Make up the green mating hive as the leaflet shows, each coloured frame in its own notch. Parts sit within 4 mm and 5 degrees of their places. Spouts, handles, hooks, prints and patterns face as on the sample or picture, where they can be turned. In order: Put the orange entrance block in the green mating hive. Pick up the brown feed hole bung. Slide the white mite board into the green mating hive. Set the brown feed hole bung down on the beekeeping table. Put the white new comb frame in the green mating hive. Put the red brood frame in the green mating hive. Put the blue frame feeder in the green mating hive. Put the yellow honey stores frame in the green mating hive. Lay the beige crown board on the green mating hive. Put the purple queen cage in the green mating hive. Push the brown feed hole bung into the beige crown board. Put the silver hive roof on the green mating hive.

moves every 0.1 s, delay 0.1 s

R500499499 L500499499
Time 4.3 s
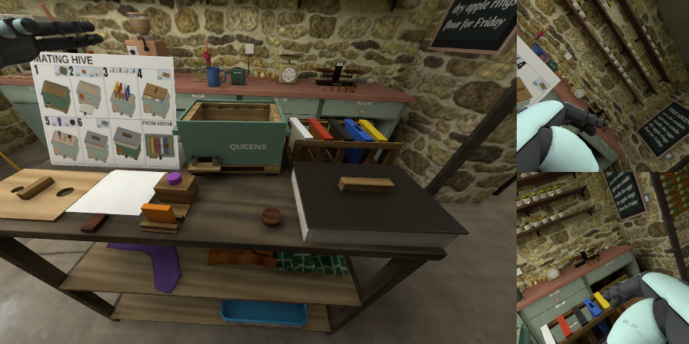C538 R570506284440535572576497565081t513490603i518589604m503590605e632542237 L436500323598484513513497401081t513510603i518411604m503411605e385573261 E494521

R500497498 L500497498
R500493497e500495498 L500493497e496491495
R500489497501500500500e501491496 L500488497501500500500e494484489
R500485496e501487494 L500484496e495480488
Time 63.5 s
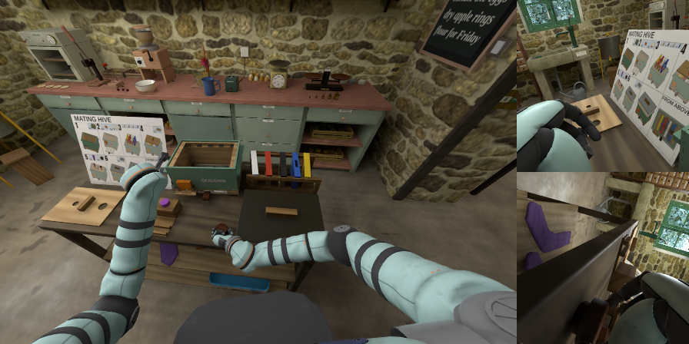C545 R463668335495554584400497497032t515515604i511582605m505538554e553609296 L409608347499582557600506493024t514486591i514436591m505464562e421620262 E494545

Ri501501500m500500505
Rt499494500i501498501m500500505
Ri501496501
R501497499i500496500
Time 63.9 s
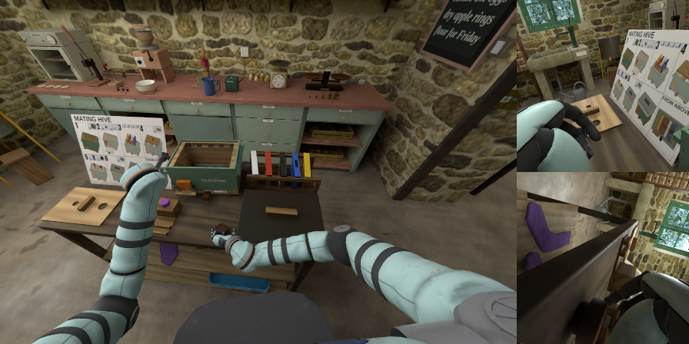C545 R463668335495554584400497497046t513502605i512584605m505537561e553609296 L409608347499582557600506493024t514486591i514436591m505464562e421620262 E494545

R501493499i500495500
R501487500i500496500
R501479500i500498500
R500473499e506489511
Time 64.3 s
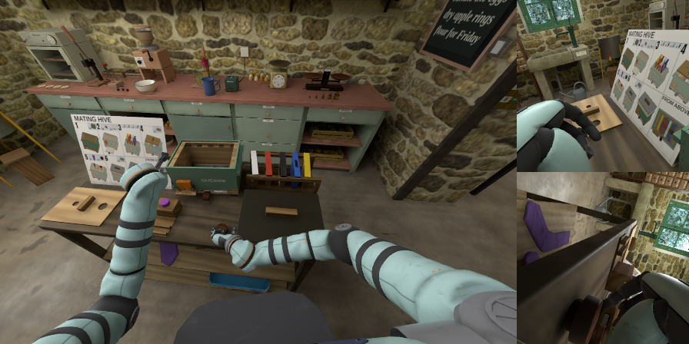C545 R463665335495554584400497497044t513501605i512578606m505537562e554608297 L409608347499582557600506493024t514486591i514436591m505464562e422620262 E494545

R500476499
R500483499
R501491499
R501496499
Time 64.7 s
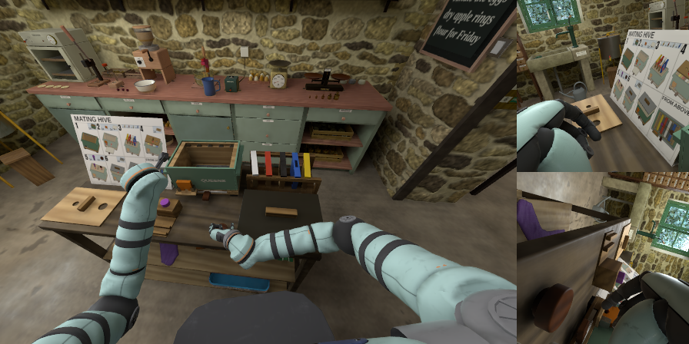C545 R463655335495554584400497497044t513501605i512577606m505537562e557604301 L409609347499582557600506493024t514486591i514436591m505464562e421620262 E494545

hold
hold
R501496499
R501492499
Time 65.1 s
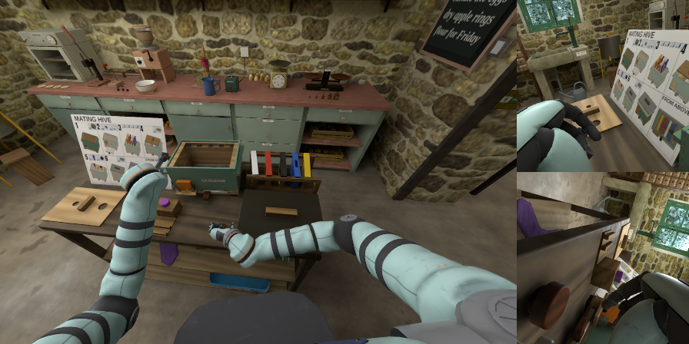C545 R463655335495554584400497497044t513501605i512577606m505537562e557604301 L409609347499582557600506493024t514486591i514436591m505464562e421620262 E494545

R500490499
R500491499
R501494500
hold
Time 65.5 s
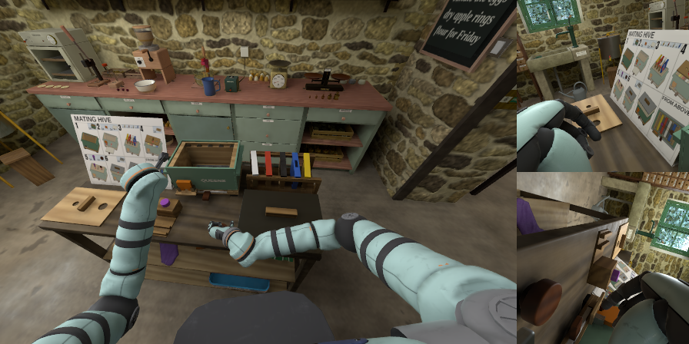C545 R463652335495554584400497497044t513501605i512577606m505537562e558603302 L409609347499582557600506493024t514486591i514436591m505464562e421620262 E494545

hold
B500500501
B501502509
B502505523
R499498499 B503509538
